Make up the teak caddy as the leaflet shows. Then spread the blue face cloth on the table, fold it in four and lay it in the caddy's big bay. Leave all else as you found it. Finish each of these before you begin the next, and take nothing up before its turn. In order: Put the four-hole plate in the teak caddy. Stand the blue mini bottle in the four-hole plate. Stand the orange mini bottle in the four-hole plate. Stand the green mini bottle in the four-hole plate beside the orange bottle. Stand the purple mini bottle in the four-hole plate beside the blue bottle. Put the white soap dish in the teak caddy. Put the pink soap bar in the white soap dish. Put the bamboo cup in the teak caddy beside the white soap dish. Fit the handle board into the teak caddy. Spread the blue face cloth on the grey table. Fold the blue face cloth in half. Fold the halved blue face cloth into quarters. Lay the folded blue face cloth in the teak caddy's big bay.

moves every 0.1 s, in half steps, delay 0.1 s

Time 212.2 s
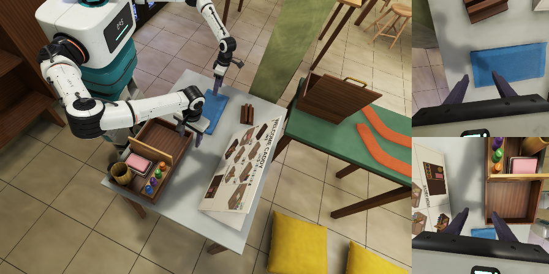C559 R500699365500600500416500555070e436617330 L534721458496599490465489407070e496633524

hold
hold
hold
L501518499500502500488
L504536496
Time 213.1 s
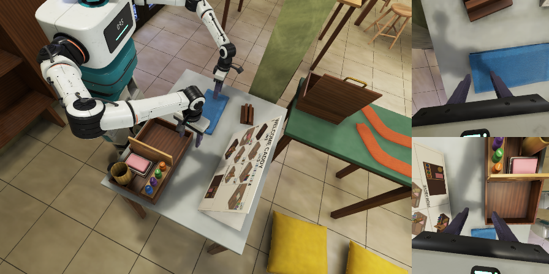C559 R500699365500600500416500555070e436617330 L535730458495599490464489407058e496639521

R500500500500502500500 L500512500
hold
hold
L500500500500500500460
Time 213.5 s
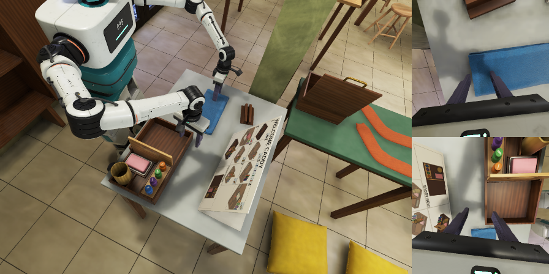C559 R500699365500600500417500556070e436617330 L535732458496599490464489407058e496640521

L500500500500500500460
L500500500500500500460
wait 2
L500502500501500499490
L501502501501500499490
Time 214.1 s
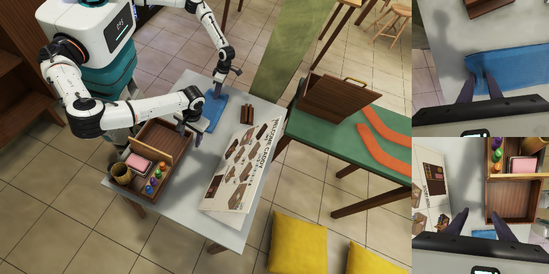C559 R500699365500600500417500556070e436617330 L535732457496599490464489407018e496640521

L499502501500500500491
L499502501500500500490
L499502499500500500490
L500502500500500500490
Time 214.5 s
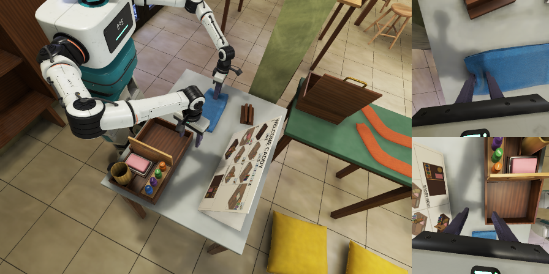C559 R500699365500600500417500556070e436617330 L535732458496599490464489407025e496640522

L501502501500500500490
L500502500500500500490
L500502500500500500490
L499504501500500500493
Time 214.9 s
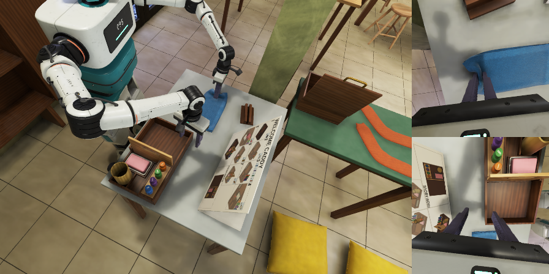C559 R500699365500600500417500556070e436617330 L535732457496599490464489407013e496640522

L499504501501500501493
L500504500501500501493
L500506503503500500495
hold
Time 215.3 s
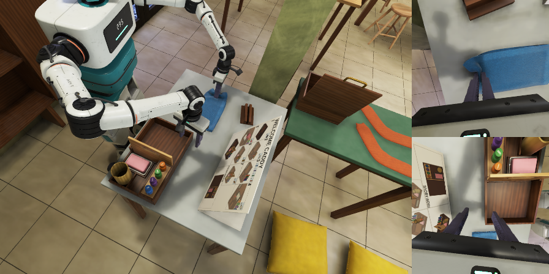C559 R500699365500600500417500556070e436617330 L535732457496599490464489407009e496640521

L500506503500500500500
hold
hold
L498508504
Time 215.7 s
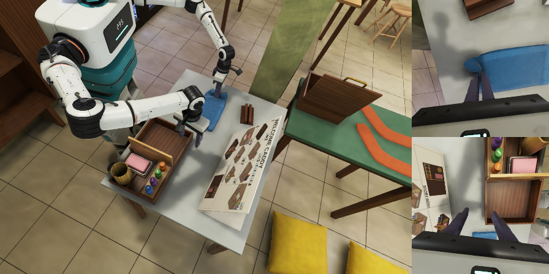C559 R500699365500600500417500556070e436617330 L535731457496599489464489408007e496640522

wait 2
L497490500
L495470494e503474497
L492450480e503468494
L488436467e503466489
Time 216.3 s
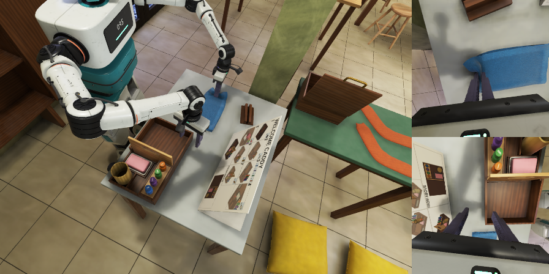C559 R500699365500600500417500556070e436617330 L535729457496599490464489407007e496637522

L484436460
L482442454
L478452447
L478458441
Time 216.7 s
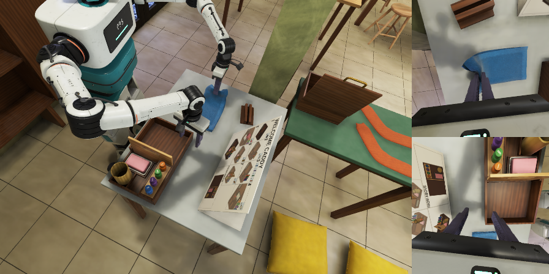C559 R500699365500600500417500556070e436617330 L531715448496599490464489407007e497631518

L475472435
L474486431
L473504433e499500446
L475522435e498508442
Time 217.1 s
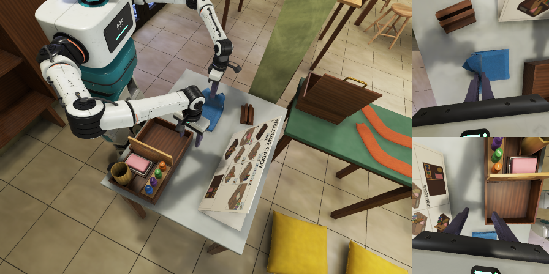C559 R500699365500600500417500556070e436617330 L525709432496599490464489407007e498628505

L477536440
L478546444
L482554454
L487554463
